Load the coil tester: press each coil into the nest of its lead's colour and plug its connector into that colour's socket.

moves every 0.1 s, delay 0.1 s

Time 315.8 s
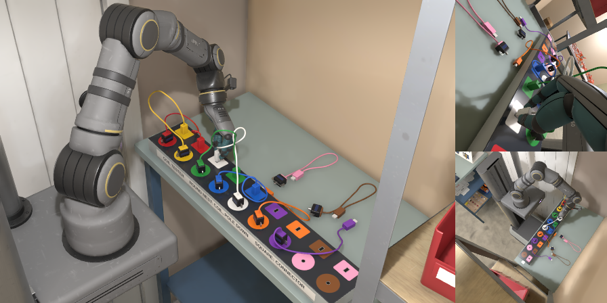C541 R499730519481598490551501414002t513529604i513549606m505537556e460636491

R500504501499497499500
R500504501499498499500t501511497i502489496m500500498
R500503500t502513496i502488496m500500498
Rt502515495i503486494
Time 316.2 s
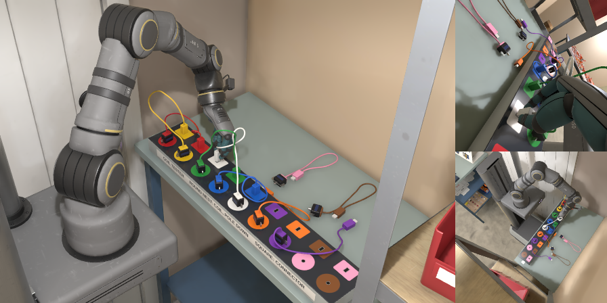C541 R499731519483598489553499415001t512529604i513549605m505537554e459636492

Rt502517494i503484493
Rt502518493i503481492
Rt503520492i503480491
R500504500501500500500
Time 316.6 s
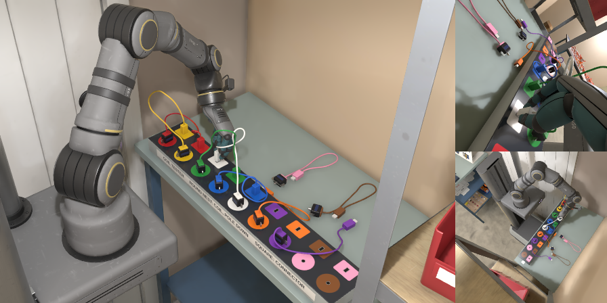C541 R499731519483598489553499415000t512530604i515548605m505537553e459637492

R500506500501499499500
hold
hold
R500504499501500500500
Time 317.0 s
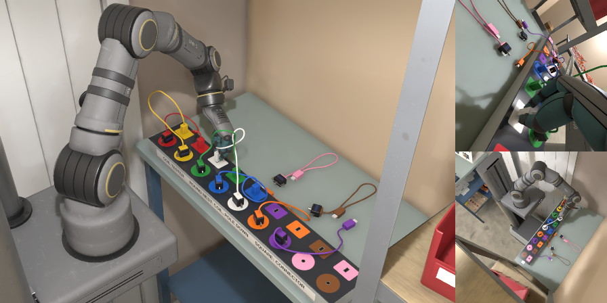C541 R499732519484598489553499416000t512530604i513548605m505537553e459636492

hold
hold
hold
R500503500
R499505500500502499500
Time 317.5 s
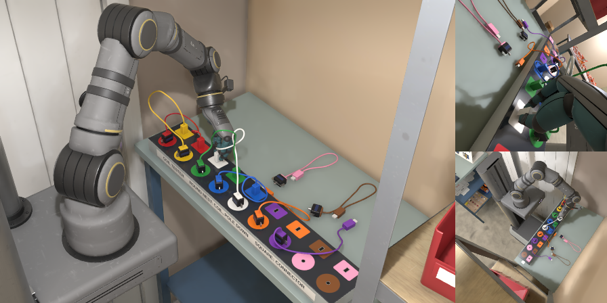C541 R499732519484598490553500415000t512530604i513548605m505537553e459636491

R499506500501504497500
R499506500
hold
R499505500
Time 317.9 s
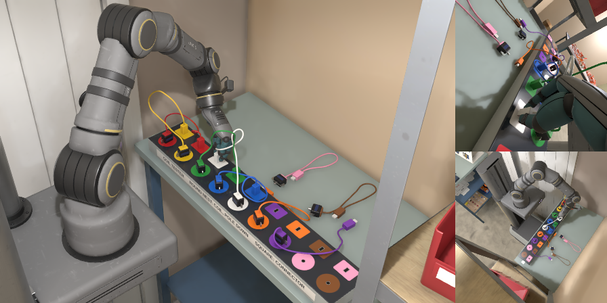C541 R499732519486599491551499414000t511530604i513548605m505537553e459636492

R499505500500501500500
hold
hold
hold
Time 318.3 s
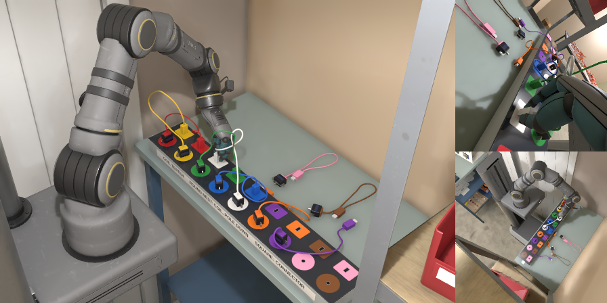C541 R499732519487599492550499413000t511530604i513548605m505537553e459636492

R500503500t503518493i503482492
R500502500t502507497i501493497m500500504
R501501499t502492500i499507500m500499508
R501500499t501486501i497513500m500500507
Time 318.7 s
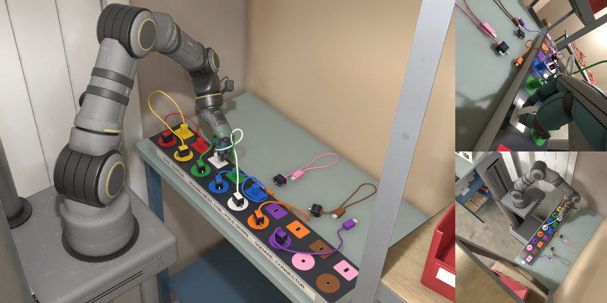C541 R499732519487599492550499413000t511530604i516549605m505537554e459636492

R501499499t502485501i498514500m500500504
Ri499510500m500500504
Rt500496500i499504500m500500505
Rm500500505
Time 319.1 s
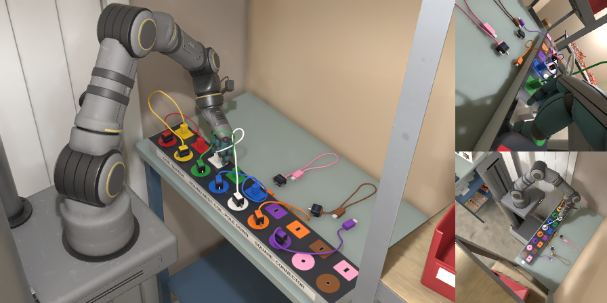C541 R499732519487599491550499413021t513516604i513563605m505536561e458636492

Ri500499500m500501504
hold
R503495502
R507485506
R517476514500502502500
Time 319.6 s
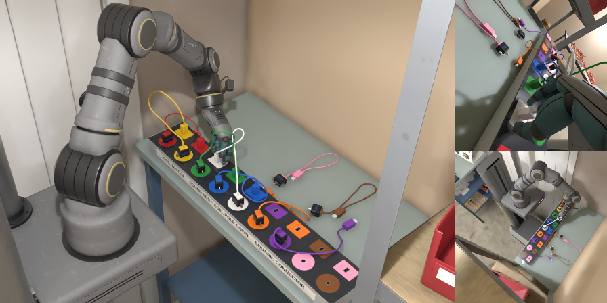C541 R499732519487599491550499413021t513516604i513562605m505537564e459636492

R530471521499506506500m499500500
R542474521497510510500m500500499
R551480513496512513500m500500498
R555487499496513514500
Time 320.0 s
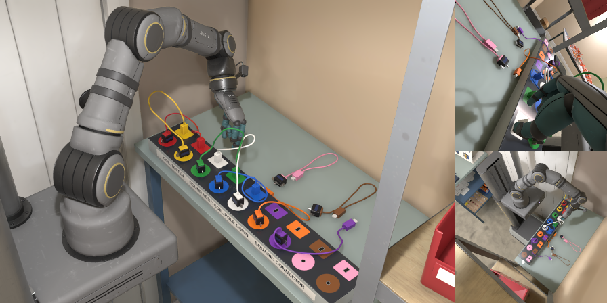C541 R507724525481598491545500411021t513516604i513562605m505537565e463640494

R555494484496513514500m500500498
R549501470496514514500
R540508458496514514500
R529515451496514514500
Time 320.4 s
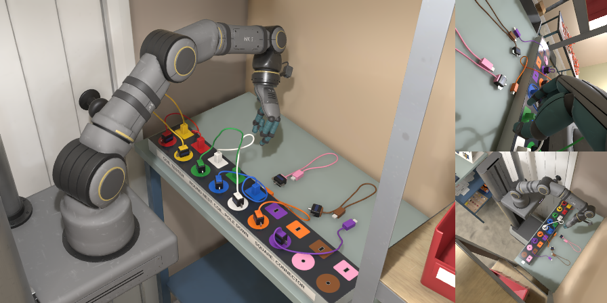C541 R524721522464593490530501405021t513516604i513562605m505537563e477654497

R517523448496513513500
R506528454497511511500
R497530463498507507500
R493524476
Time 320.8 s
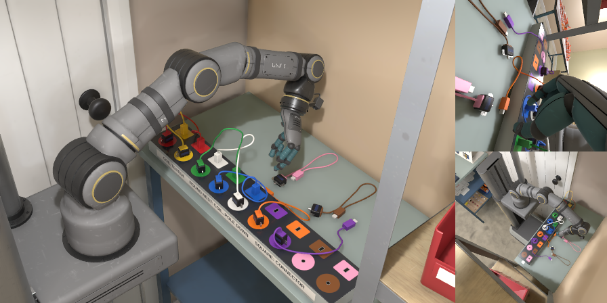C541 R531727506449586492515501401021t513516604i513562605m505537563e487661492

R494514487
hold
R499501498500500500500
R500500500
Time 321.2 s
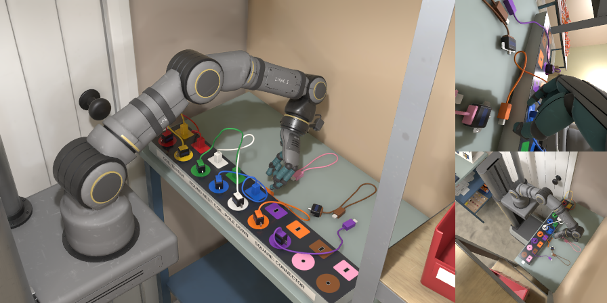C541 R529733500446584494512500401021t513516604i513562605m505537563e488660491

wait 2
R500502500t500503500i500498500
R500504499t500508500i500492500
R499507499500500501500t500512500i500489500
R498509499t500511500i501489500
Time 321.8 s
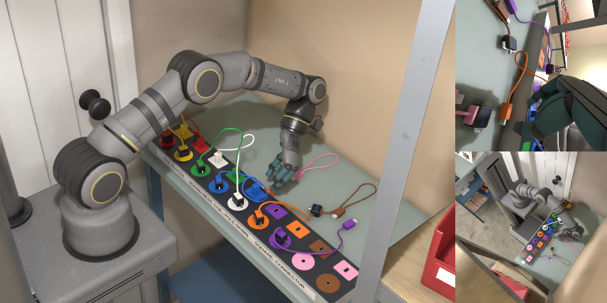C541 R529734500446584493512500401017t513518604i513560605m505537562e488660491

R498511499500500502500t500502500i500498500
R498512499t500508497i501491497m500500498
R499512499500500502500t500503500i500497500m500499500
R499511499t500505499i500495499m500499500
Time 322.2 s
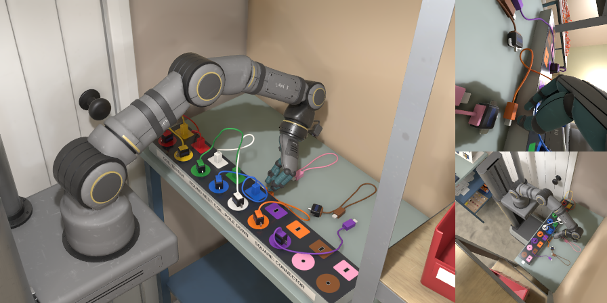C541 R528737500445583493512500401004t513527604i513551605m505537562e489662491

R500509499t501509497i502491497m500500498
R500507499500500501500t500500501i500501501m500500501
R500506499t501503499i500497499m500501500
R500506500t503508497i501491496m500500498
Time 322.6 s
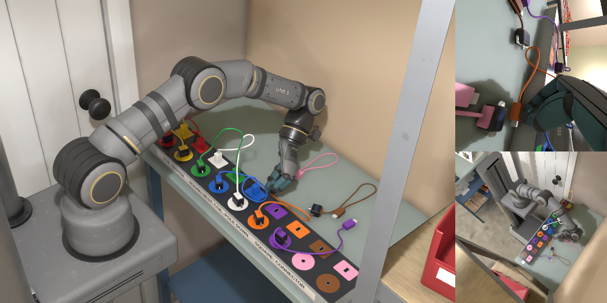C541 R528740499443582493512500401000t511534602i514544604m505537561e489664491

Rt504515493i503484492
Rt504515494i503485493
Rm500500497
hold
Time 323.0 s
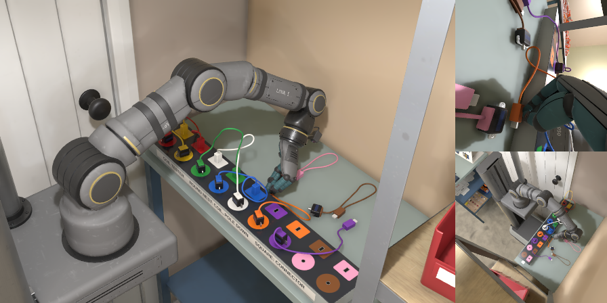C541 R528740499443582493512500401000t510537601i514543603m505537559e490665491

Rt504512495m500500497
Rt503493503i499507503m500501503
R500504502i499508503
R500503501i499509503
R499503500i498509503m500500502
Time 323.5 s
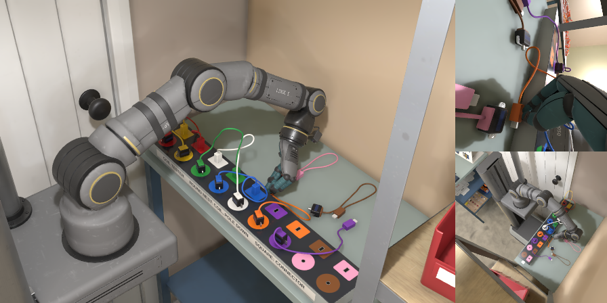C541 R528740499443582493512500401000t510534603i514544604m505537559e490665491

R499503500t504495502i498509503m500499502
Rt505495502i499509503
R501500500i499507501
Rt506495501i500500499
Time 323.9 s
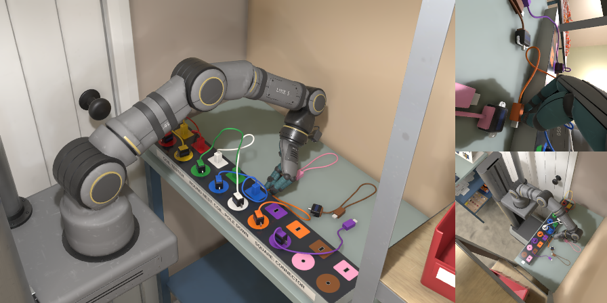C541 R528740499443582493512500401000t510533604i513552607m505537562e490665491

Rt507495501i501496498
Ri501495499
Rt507496501
hold
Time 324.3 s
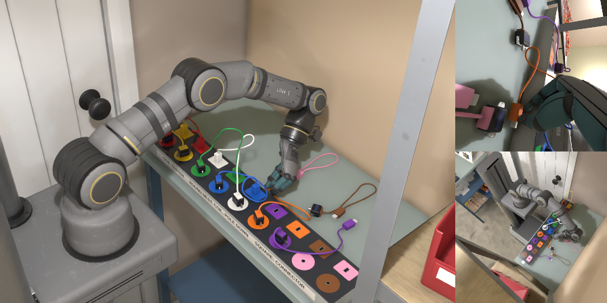C541 R528740499443582493512500401000t511531604i513550606m505537562e490664491

R501502500500498500500
R502504500500494500500t507497502
R504505499499489499500
R508505499499484499500t508497501
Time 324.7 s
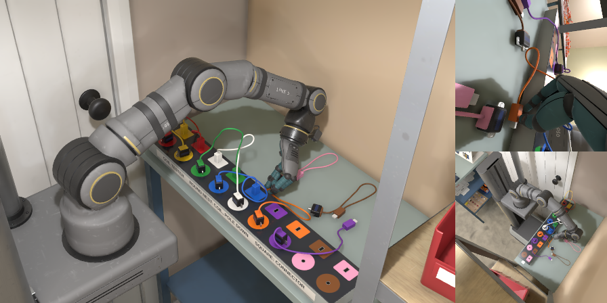C541 R528740499443582492514501401000t511530604i514548606m505537562e490664491

R511504499500480499500t509498501
R513504499500478500500t511499500
R513504499500477500500t512501500
R513504498499477500500t513504499
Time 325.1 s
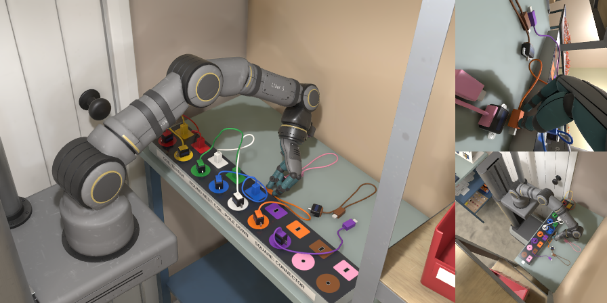C541 R531740499446582481534501406004t509525606i514548606m505537562e488663493

R513501499499477499500t502504499
R512499500500477499500t495503499
R512499500500477500500t493502500
R512499500500477500500t495501500
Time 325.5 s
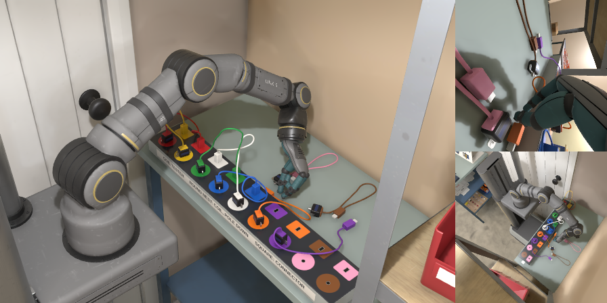C541 R535741498453582467557500418001t518529605i514548606m505537562e485661495

R511499500500480500500t497501500
R509500500500483500500
R507500500500488500500
hold
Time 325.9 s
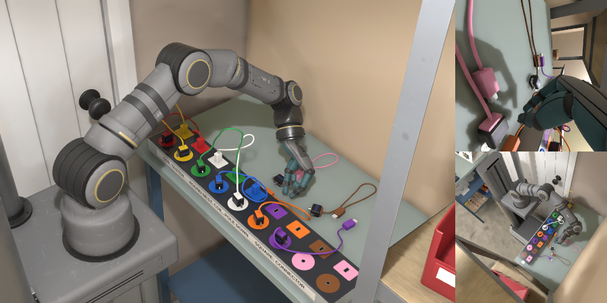C541 R539741498462582457575500434000t513530605i514548606m505537562e482658495

hold
hold
R500499499
R498497497501500499500
